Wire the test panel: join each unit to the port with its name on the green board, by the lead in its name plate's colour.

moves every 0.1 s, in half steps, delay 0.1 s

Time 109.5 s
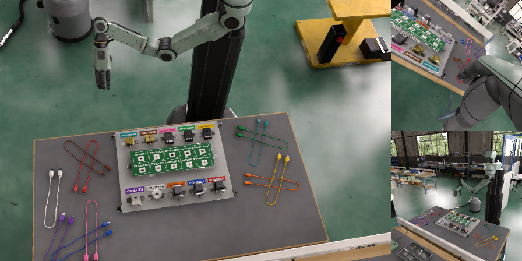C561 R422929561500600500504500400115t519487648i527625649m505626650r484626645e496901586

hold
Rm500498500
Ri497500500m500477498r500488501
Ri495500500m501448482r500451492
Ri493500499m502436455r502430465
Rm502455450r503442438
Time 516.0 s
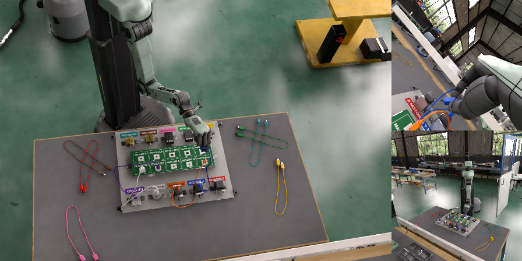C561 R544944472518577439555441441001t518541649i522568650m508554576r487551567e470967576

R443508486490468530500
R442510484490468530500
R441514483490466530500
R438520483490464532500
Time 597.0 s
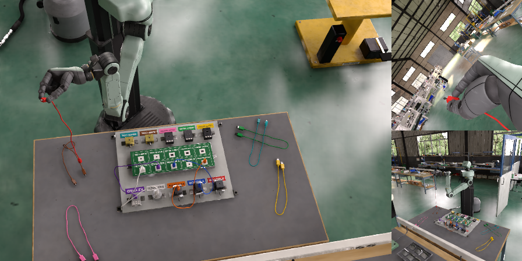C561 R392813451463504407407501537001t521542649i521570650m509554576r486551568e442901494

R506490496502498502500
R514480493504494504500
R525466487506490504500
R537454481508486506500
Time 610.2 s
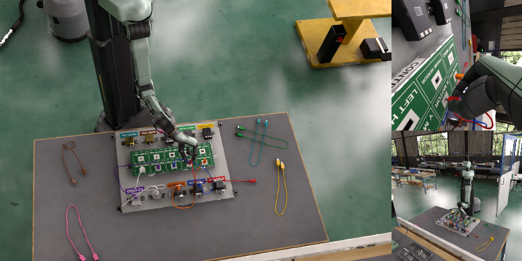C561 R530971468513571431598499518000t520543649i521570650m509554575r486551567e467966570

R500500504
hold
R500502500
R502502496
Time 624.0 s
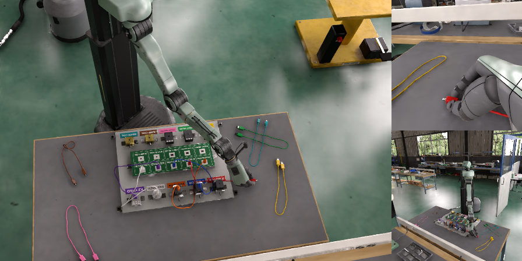C561 R611984449561579507511500401000t521541648i523568650m508552580r486549571e509938537

R500488500
R500470500496496504500t501513496i502486495m500501498r500501498
R498450500490490508500t502508498i501490497m500501498r500502498
R496436500479480515500t501506499i500492498m500501499r500501499
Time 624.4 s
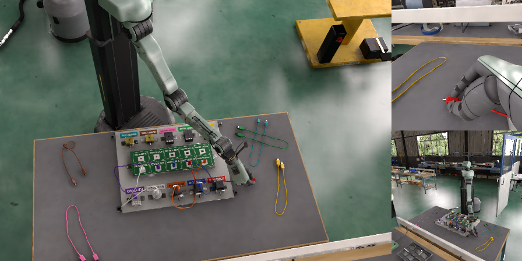C561 R611981449560580506512499401001t520541648i523569651m508553577r486550568e509939537

R492428500471472521500
R490428498467468523500i501492497m500500501r500500501
R484432497465468525500t502509498
R478434497463466525500t502511497i502491497
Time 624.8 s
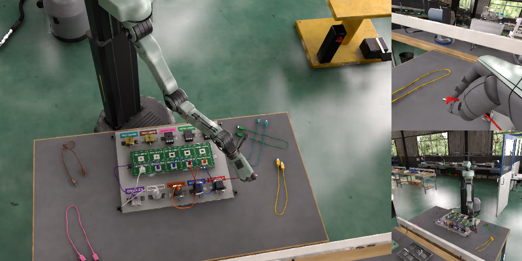C561 R609966448547588499532482407002t520540649i522568651m508554576r486552568e509938536

R470438495463466525500t502509497i501492497
R464444495465466525500t501510497i501490497m500500499r500500499
R460450494465466527500t501511497i501488496
R452458492465466527500t501513497i502487496
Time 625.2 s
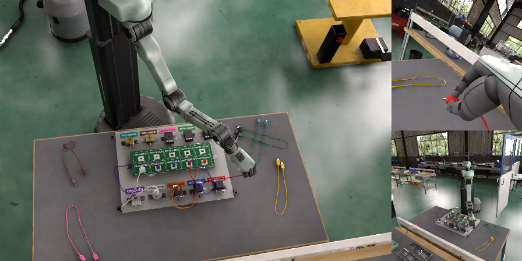C561 R602952447532593484559467427002t521540649i522569650m508554576r486552568e508939535

R446466492465466527500t502514496i503486495
R442474490463464527500t502516495i503484494
R438484490465464525500
R436500490465466525500
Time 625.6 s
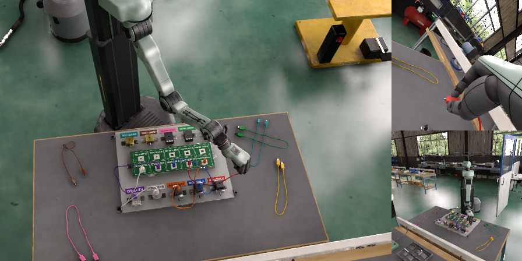C561 R591945445521592466580464452001t521541649i522568650m508554576r486552567e503941534

R436512488465466527500
R440526490465466527500
R446536492465466525500
R456548494465468525500t502514496i502486495
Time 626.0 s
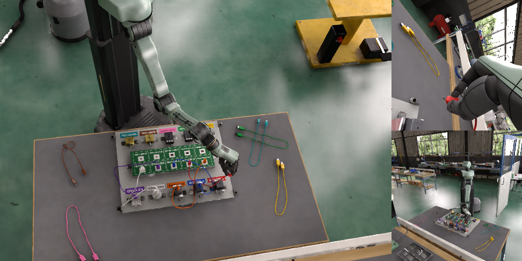C561 R575946441515581444596474489001t521541649i522568650m508554576r486552567e495946535

R468552497467472523500t502509497i501491497
R484544499477478519500t501507498i500493498
R492530500486486511500
R496516498492494506500m500500501r500500501
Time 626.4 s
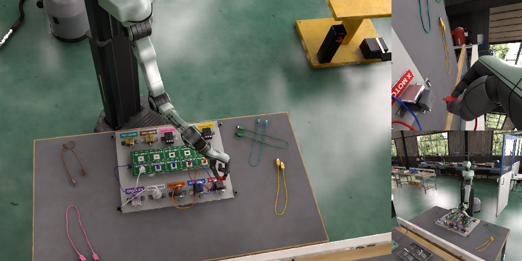C561 R568955440516570430599489512002t521540649i522568650m508554576r486552567e489950539

R498504500498498502500
hold
hold
R502506500500500502500
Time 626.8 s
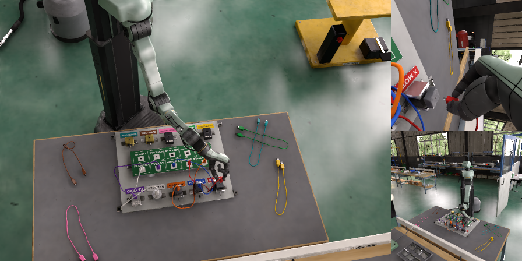C561 R568957439517567428598494518002t521540649i521569651m508554577r486552568e488951540

R504514500500500504500
R504516500500500504500
R502514498500500504500
R502510500
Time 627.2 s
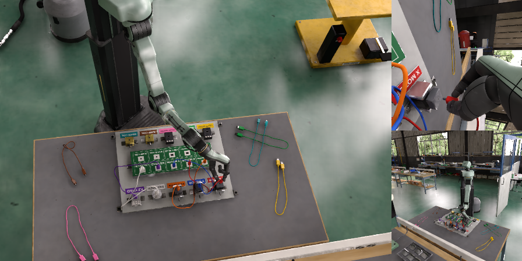C561 R568960439516567428598496518002t521540649i521569651m508554577r486552568e489951540

R500508500
R500508500
R500506500
R500504500
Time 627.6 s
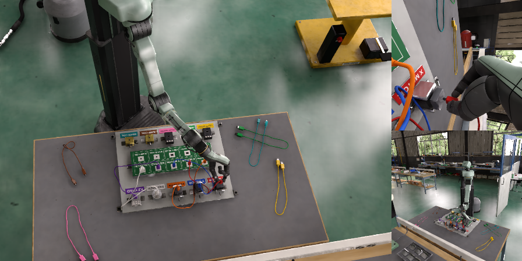C561 R568962439515567427598497518002t521540649i521569651m508554577r486552568e489951540

R500504500
R500504500
hold
Rt502510497i502490496m500500499r500500499
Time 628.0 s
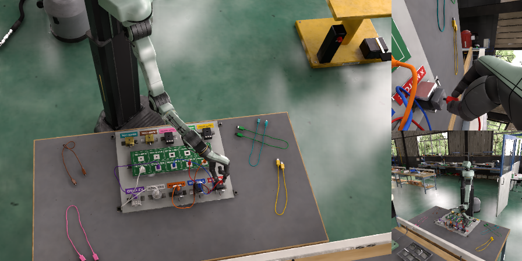C561 R568962439515567427598497518002t521540649i521569651m508554577r486552568e489951541

Rt502511497i502488496
Rt502514496i502485495
R498504500t502516495i503483494
R498508500t502518494i503482493
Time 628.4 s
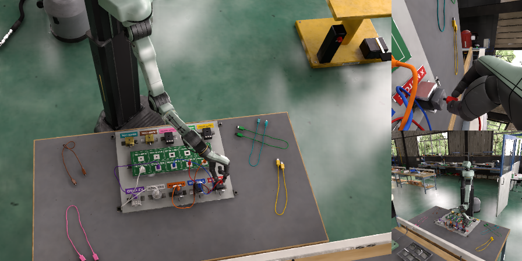C561 R568962439515567427598497518001t521541649i522568650m508554576r486552567e489951541

R496508500
R496508500t503518494
hold
R498506500500500502500
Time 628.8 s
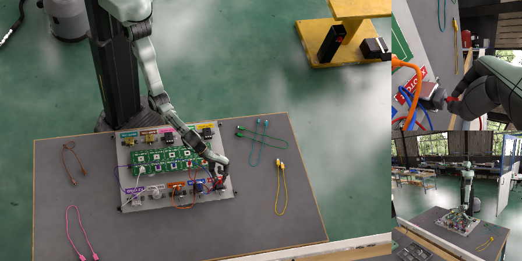C561 R568963439515567427598497518001t521541648i522568650m508554576r486552567e488952541

hold
hold
R498508498
R498510498
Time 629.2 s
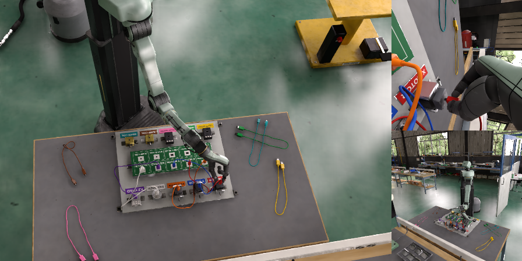C561 R568963439515567427598497518001t521541648i522568650m508554576r486552567e488952541

R496512498
R496512498
hold
hold
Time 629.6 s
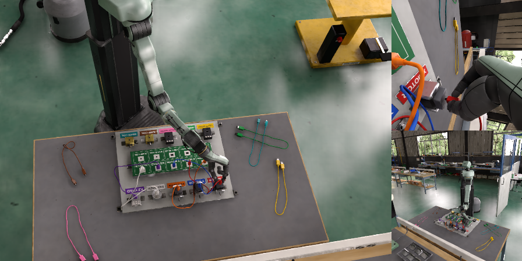C561 R568963439515567427598497518001t521541648i522569650m508554576r486552567e488952541

R498506498t501509498i501490497
R498502498502500500500t500499500i500499500
R498494496508500498500i500501500
R500484492514498497500
R502478490516498497500t500500499i500501500
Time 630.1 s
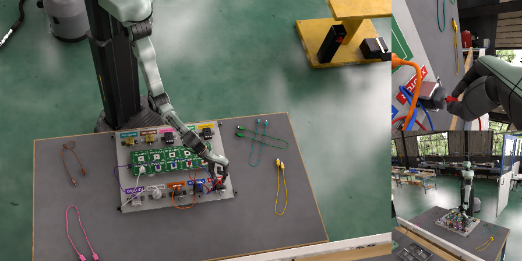C561 R568963439516570430598495518004t521539649i521570651m508554576r486552567e488951540

R502476494516500497500t500499500
R500484498510500496500t500496500i499504500
Rt500496500i499504499
R500500500t499498500i499505499m500499505r500498504
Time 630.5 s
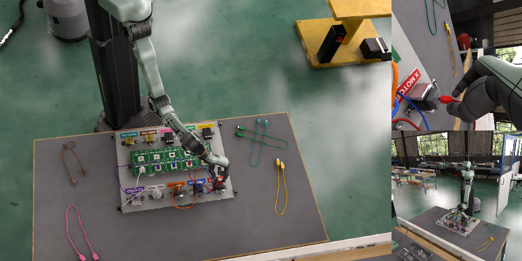C561 R568959438518575437598491518007t521537648i521573651m508554576r486552567e489947535

Rt499500500i500503500r500499506
Rt499502500i500498500m500499513r500497512
R502498498t499505500i500496500
R502496494i501495500
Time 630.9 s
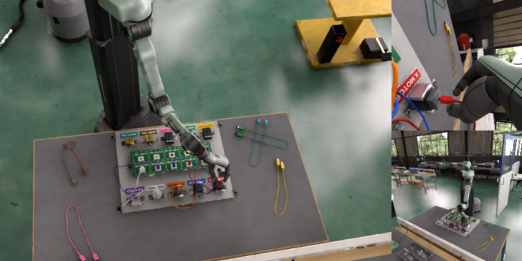C561 R568959438518575437598491518009t520536648i521576650m508552583r486549574e489947535

Rt500504500i501495500
Rt500504500i500495500
Rt500504500i500495500
Rt500504500i500495500
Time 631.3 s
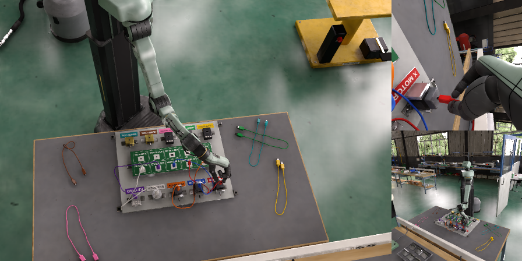C561 R568959437518575437598491518000t519542649i522568650m508553590r486548580e490947534

Rt500499500i501495500
Rt501503499i501496499m500500499r500500499
Rt501507498i501493497m500500497r500501497
Rt501514496i502488495m500499496r500500496
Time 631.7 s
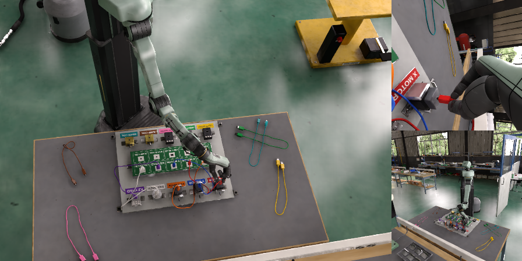C561 R568959437518575437598491518000t519543649i522565651m508553589r486548579e490947534

Rm500500496r500500496
Rt501510497i502490497m500500496r500500497
R500502500t501507498i501493498m500500496r500500497
Rm500500496r500501497
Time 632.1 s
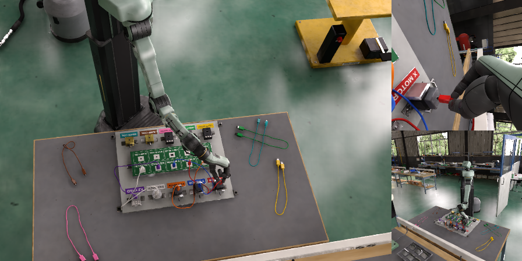C561 R568959437518575437598491518000t519545648i522565650m508553584r486549575e490947534

Rt501508498i501491497m500500496r500501497
Rt501510497i502489496m500500496r500501497
Rt501512497i502488496m500500496r500501497
Rt501513496i502486495m500501497r500501497
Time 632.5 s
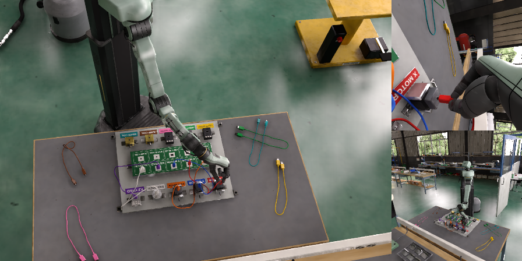C561 R568959437518575437598491518000t519545648i522565650m508553579r486550571e490947534

R498504502t503525490i505474488m500501500r500501499
R498506506t506541479i509459476
R498508506t508547473i511452469r500501500
R498512502t508547473m500500499r500501499
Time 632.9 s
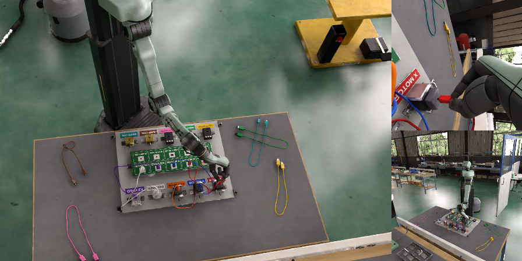C561 R568959438519575436598491518000t519547648i522565650m508554578r486551569e489947535

R496514498i511452468
R496516498r500500499
R494520498i511450468
R494522498
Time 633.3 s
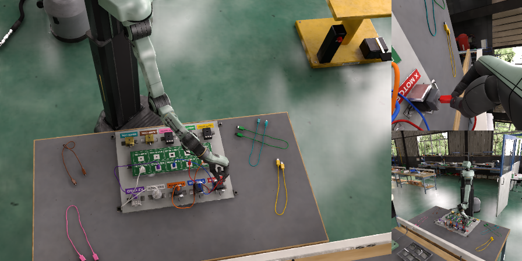C561 R568959438519575436598490518000t518550647i522567651m508554577r486552568e489948535

R494524498
R494526496
R494526496
hold
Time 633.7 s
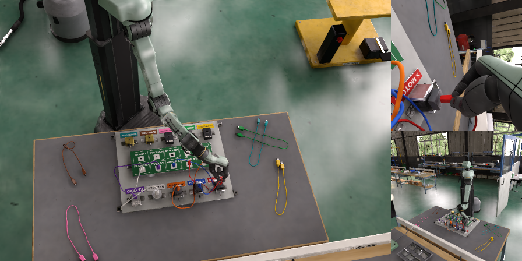C561 R568960438520574436598490518000t518550647i522568651m508554577r486552568e489948536

hold
R496512498t508542476m500501499
R494504498t506529485i508461479m500500502r500499502
R496504496t503503497i502489494m500497505r500499506
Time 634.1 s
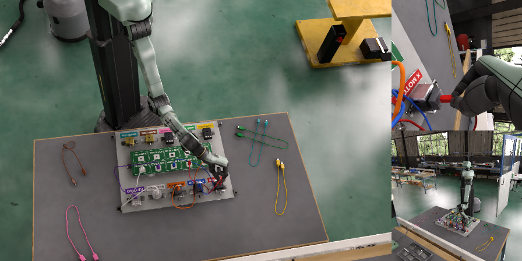C561 R567960439519575436598490518000t518550647i522568651m508554576r486551568e488948536

R496504496t502484502i499510499m500499507r500497511
Rt501483502i498515500m499500510
Rt500482502i498516501r500499506
Rt500492500i499508500m500500505
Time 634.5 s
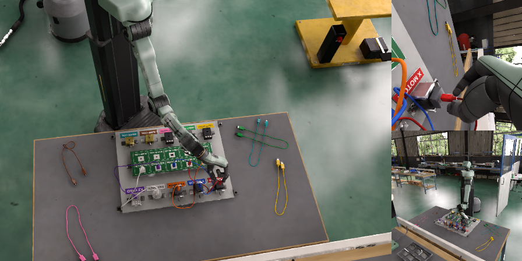C561 R567961438518575437598491518011t520535649i520578650m508552586r486548579e488948535

Rt500499500i500501500m500500502
hold
Ri500498500
R500498500
R502498500
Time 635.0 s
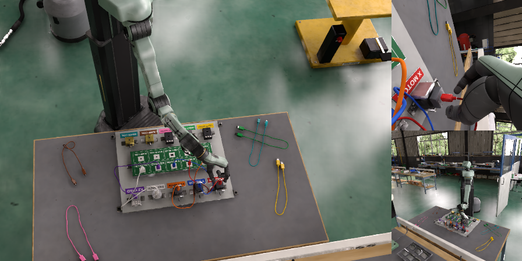C561 R567961438518575437598491518017t520531649i520581650m508552589r486549580e488948535

hold
hold
hold
R498492508t500503500i500497500
R495484520t501509498i501492498m500500499r500500499
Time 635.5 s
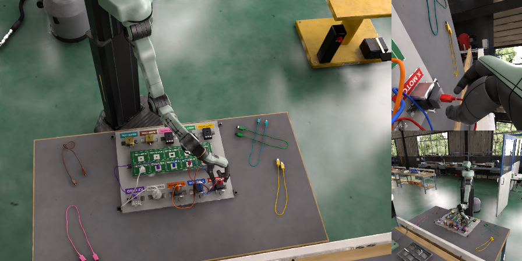C561 R567961438518575437598491518016t520531649i520581650m508552589r486549580e489948535

R497474532502500500500t500502500i500499500m500500501r501500500
R500462542504500500500t500504499i500497499m500500499
R514444551510502500500t500512497i501489497m500500497r500500497
R532434557520504503500t500501500i499500500m500501500r499500500
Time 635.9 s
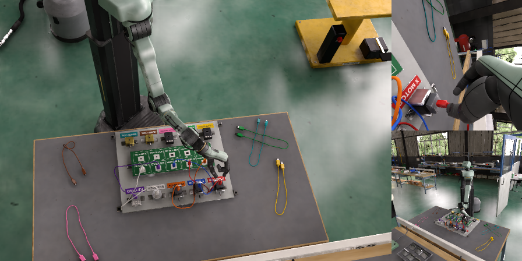C561 R567955445519576437598491518009t520536648i521577649m508552589r487548580e489950538

R555434566530504503500t499494501i499505502m500500502r500500501
R573444575538506503500m500500502
R581460581542506504500
R585474585542506502500
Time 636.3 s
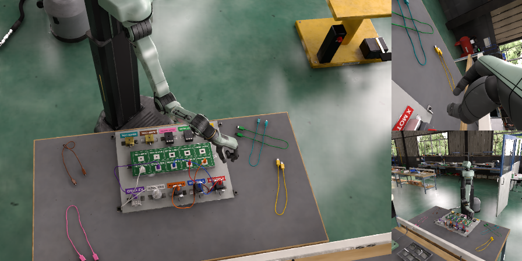C561 R577942460515587454599489512010t519535648i520577650m508553590r487548580e499943534

R587486587542506502500
R585494587540506502500
R585504587540506502500
R585514587540508502500
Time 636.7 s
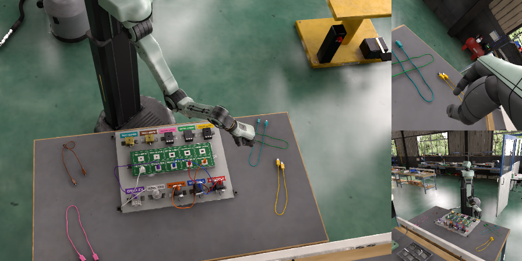C561 R596938481511598483599489504012t519534648i520578650m508553590r487549580e512935534

R583522585540508502500
R581532583540506502500
R579544579540506500500
R575556575540506500500
